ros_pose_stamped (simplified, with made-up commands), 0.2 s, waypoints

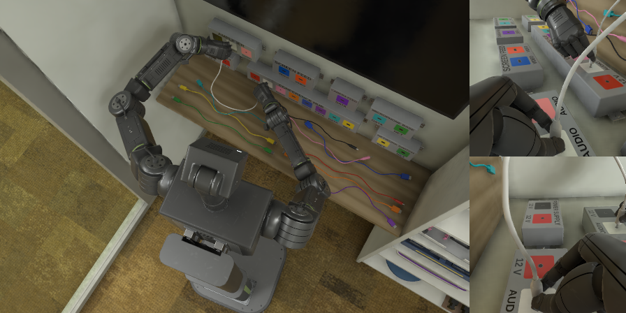R 617 83 997, 78 7 -62, 19 93 33, 0, tips 11 30 105, 14 48 107, 5 38 52, -9 36 47, -18 35 43. L 645 240 1145, 72 -13 -68, 18 98 0, 1, tips 13 -30 105, 13 -50 106, 5 -38 54, -8 -36 48, -18 -34 44. Base. Camera -148 -218 2504, 29 19 -94, 37 -92 -7
right_pose: {position: {x: 0.6170, y: 0.0829, z: 0.9968}, orientation: {x: 0.157, y: 0.887, z: 0.111, w: 0.420}}
right_gripper: {position: 0.0002}
right_thumb: {thumb_x: 0.0113, thumb_y: 0.0302, thumb_z: 0.1052}
right_index: {index_x: 0.0138, index_y: 0.0477, index_z: 0.1066}
right_middle: {middle_x: 0.0052, middle_y: 0.0382, middle_z: 0.0524}
right_ring: {ring_x: -0.0088, ring_y: 0.0359, ring_z: 0.0469}
right_little: {little_x: -0.0183, little_y: 0.0347, little_z: 0.0425}
left_pose: {position: {x: 0.6454, y: 0.2397, z: 1.1451}, orientation: {x: 0.084, y: 0.912, z: -0.035, w: 0.399}}
left_gripper: {position: 0.0008}
left_thumb: {thumb_x: 0.0129, thumb_y: -0.0305, thumb_z: 0.1046}
left_index: {index_x: 0.0129, index_y: -0.0501, index_z: 0.1064}
left_middle: {middle_x: 0.0052, middle_y: -0.0375, middle_z: 0.0539}
left_ring: {ring_x: -0.0080, ring_y: -0.0360, ring_z: 0.0483}
left_little: {little_x: -0.0179, little_y: -0.0345, little_z: 0.0437}
base: {forward: 0.0000, left: 0.0000, turn_left: 0.000}

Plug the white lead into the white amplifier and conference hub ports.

right_pose: {position: {x: 0.6222, y: 0.0818, z: 0.9962}, orientation: {x: 0.157, y: 0.887, z: 0.111, w: 0.419}}
right_gripper: {position: 0.0000}
right_thumb: {thumb_x: 0.0152, thumb_y: 0.0484, thumb_z: 0.0988}
right_index: {index_x: 0.0167, index_y: 0.0280, index_z: 0.0990}
right_middle: {middle_x: 0.0052, middle_y: 0.0382, middle_z: 0.0523}
right_ring: {ring_x: -0.0090, ring_y: 0.0362, ring_z: 0.0468}
right_little: {little_x: -0.0180, little_y: 0.0347, little_z: 0.0425}
left_pose: {position: {x: 0.6505, y: 0.2379, z: 1.1442}, orientation: {x: 0.084, y: 0.912, z: -0.035, w: 0.399}}
left_gripper: {position: 0.0000}
left_thumb: {thumb_x: 0.0138, thumb_y: -0.0395, thumb_z: 0.1019}
left_index: {index_x: 0.0141, index_y: -0.0413, index_z: 0.1039}
left_middle: {middle_x: 0.0052, middle_y: -0.0375, middle_z: 0.0541}
left_little: {little_x: -0.0177, little_y: -0.0345, little_z: 0.0438}
